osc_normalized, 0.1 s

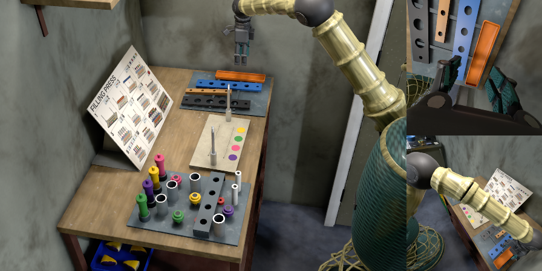R 684 -627 139, 0 0 -100, 4 -100 0, 64. Camera 405 997 1140, 21 -72 -66, -97 -25 -3

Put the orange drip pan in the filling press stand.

[-0.004, -0.028, -0.094, 0.000, 0.000, 0.000, -0.14]
